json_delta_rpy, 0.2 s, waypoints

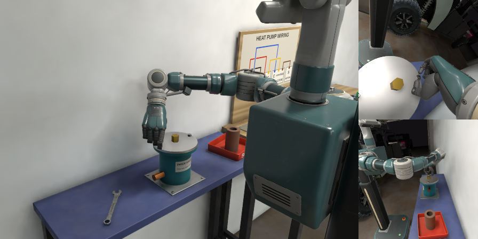R 511 -3 929, 0 0 -100, -72 69 0, 11, tips 18 29 107, 18 65 108, 6 43 74, -10 41 66, -21 39 59. Camera -198 606 1407, 66 -65 -38, -69 -72 2

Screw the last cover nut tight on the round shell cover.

{"arm": {"position": {"x": 0.0, "y": -0.9, "z": -0.5}, "rotation": {"roll": -0.2, "pitch": 0.0, "yaw": 9.4}, "thumb": {"thumb_x": -0.7, "thumb_y": 0.2, "thumb_z": -1.0}, "index": {"index_x": -0.1, "index_y": 0.0, "index_z": 0.1}, "middle": {"middle_x": 0.0, "middle_y": 0.5, "middle_z": -0.7}, "ring": {"ring_x": -0.1, "ring_y": 0.1, "ring_z": -0.4}, "little": {"little_x": -0.2, "little_y": -0.2, "little_z": -0.4}}}
